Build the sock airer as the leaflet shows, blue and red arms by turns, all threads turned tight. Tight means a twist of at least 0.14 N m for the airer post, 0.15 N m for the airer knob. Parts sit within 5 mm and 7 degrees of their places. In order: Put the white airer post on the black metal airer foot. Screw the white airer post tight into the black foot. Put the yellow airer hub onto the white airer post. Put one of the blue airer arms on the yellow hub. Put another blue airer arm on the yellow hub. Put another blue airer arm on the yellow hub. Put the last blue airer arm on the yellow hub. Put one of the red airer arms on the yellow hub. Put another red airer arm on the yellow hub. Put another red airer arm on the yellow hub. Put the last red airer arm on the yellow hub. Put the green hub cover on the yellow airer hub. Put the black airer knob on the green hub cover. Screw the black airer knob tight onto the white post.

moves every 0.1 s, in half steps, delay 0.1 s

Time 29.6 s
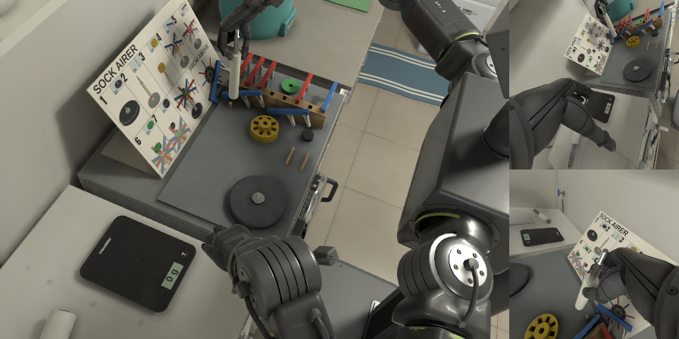C557 R500671442512591460404500472019t513522604i520554605m505555605r492534548l482534543e591629465 L504648304504600492550491414080t513510603i518411604m503410605r489410602l476412586e544633227

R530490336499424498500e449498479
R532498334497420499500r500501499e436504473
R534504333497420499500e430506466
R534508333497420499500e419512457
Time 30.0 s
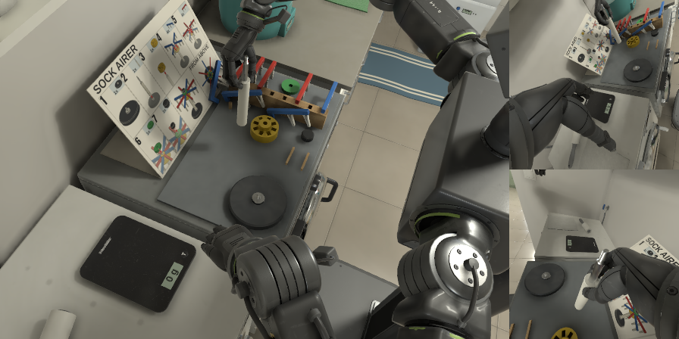C557 R506670416527591469424500434012t513527603i519552604m505552604r492535547l482535543e583628461 L503648304504600492550491414080t513510603i518411604m503410605r489410602l476412586e544633227

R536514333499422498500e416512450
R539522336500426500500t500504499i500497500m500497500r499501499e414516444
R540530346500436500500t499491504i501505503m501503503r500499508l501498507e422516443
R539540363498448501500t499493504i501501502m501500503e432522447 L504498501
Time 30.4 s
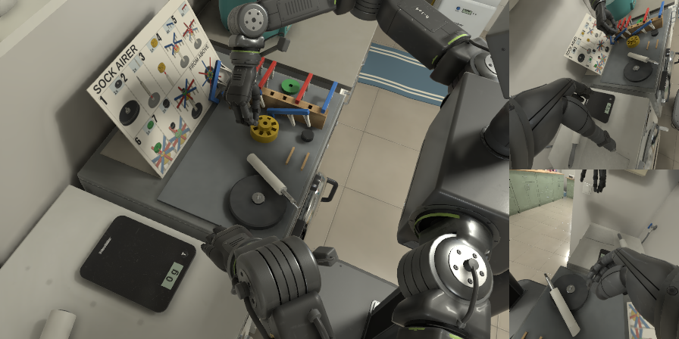C557 R512673390538591483458501409000t513535602i519549604m505547604r492535549l482534544e570630452 L503648304504600492550491414080t513510603i518411604m503410605r489410602l476412586e544633227

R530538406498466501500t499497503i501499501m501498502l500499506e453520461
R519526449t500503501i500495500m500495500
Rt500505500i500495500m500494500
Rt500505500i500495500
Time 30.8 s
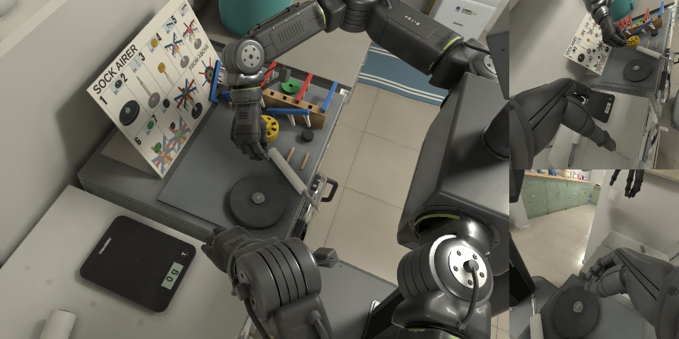C557 R516678378540591489472501404000t513533605i520547605m506544606r492534555l482533550e564633447 L504648304504600492550492414080t513510603i518411604m503410605r489410602l476412586e544633227

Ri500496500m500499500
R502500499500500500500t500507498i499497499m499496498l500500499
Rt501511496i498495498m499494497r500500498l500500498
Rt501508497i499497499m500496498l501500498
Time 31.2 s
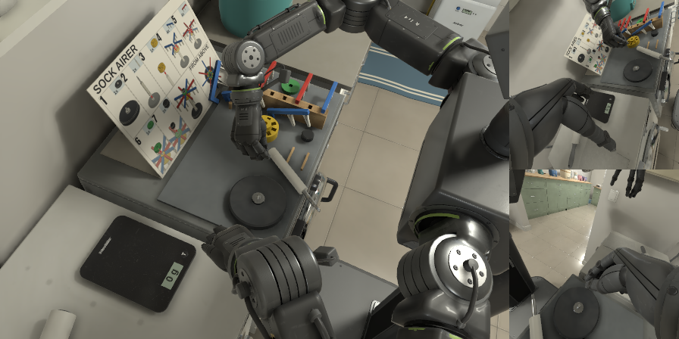C557 R516678378540591489472501404000t513537604i520543605m505542606r492534555l482533549e564633447 L504648304504600492550492414080t513510603i518411604m503410605r489410602l476412586e544633227

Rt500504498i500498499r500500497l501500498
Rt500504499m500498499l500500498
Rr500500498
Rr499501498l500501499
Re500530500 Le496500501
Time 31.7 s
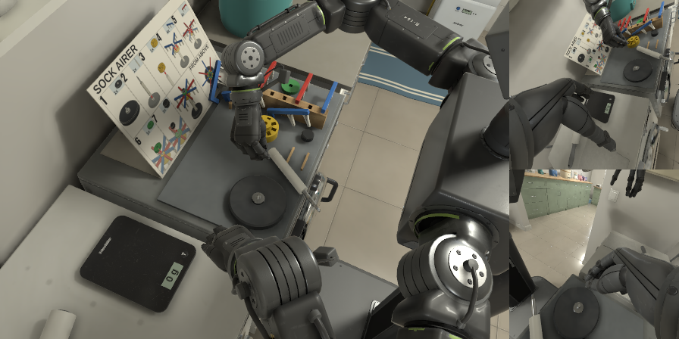C557 R516678378540591489472501404000t513536605i520543605m506542606r492534551l482533546e564633447 L504648304504600492550492414080t513510603i518411604m503410605r489410602l476412586e544633227

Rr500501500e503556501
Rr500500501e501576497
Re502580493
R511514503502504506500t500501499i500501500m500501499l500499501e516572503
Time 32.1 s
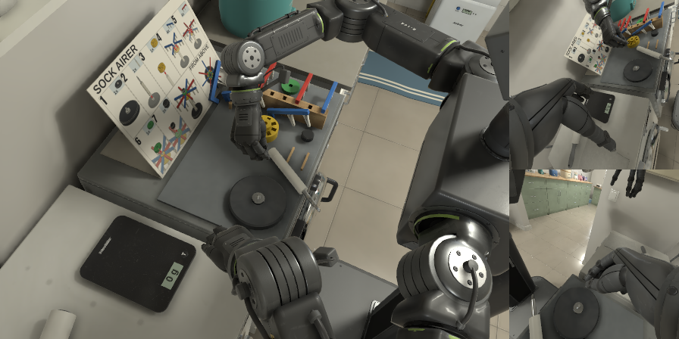C557 R516678378540591489472501404000t513536605i520543605m506542606r492535551l482534546e564642447 L504648304504600492550492414080t513510603i518411604m503410605r489410602l476412586e544634227

R525540506506512517500t500490500i501510501m500510500r500500502l500499502
R544568511515526533500t500480500i500518501m500517500l500499502
R558590517523538549500t499478500i500519500m500520500l501499502
R569600519532546559500r500500502l500500501
